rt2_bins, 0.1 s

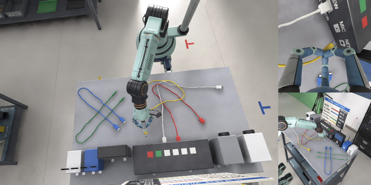R 659 -176 57, 55 3 -83, 45 -85 27, 2, tips 0 -11 132, 5 3 128, -8 6 131. Base. Camera 832 -162 948, -39 -2 -92, 10 99 -7

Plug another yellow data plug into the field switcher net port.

0 134 123 125 128 128 126 255 128 128 128 128 128 128 130 128 128 128 128 128
